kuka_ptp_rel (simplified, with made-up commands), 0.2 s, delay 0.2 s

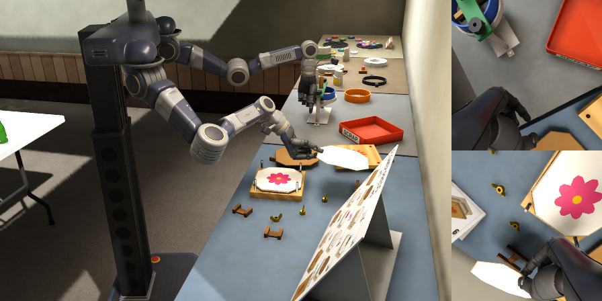R joints 37 62 -92 91 17 -75 -104, 625 -196 998, 96 -26 -11, -10 3 -99, 0, tips 15 40 124, 17 52 126, 6 44 64, -10 42 57, -22 41 52. L joints 9 70 -13 32 18 -103 81, 651 202 1003, -10 -67 -74, -11 -73 67, 10, tips 15 -29 124, 15 -65 125, 7 -43 74, -10 -40 66, -21 -39 59. Torso joints 650. Base. Camera 394 -1524 1658, -5 90 -44, 100 3 -5

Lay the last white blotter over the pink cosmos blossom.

R: PTP_REL {A1 2.29, A2 -2.00, A3 -4.20, A4 8.70, A5 -3.50, A6 -6.14, A7 3.45}
L: PTP_REL {A1 0.00, A2 -0.06, A3 -0.01, A4 -0.08, A5 -0.01, A6 0.13, A7 -0.03}
L: GRIP(9.4)
SET_torso({t1 0.9})
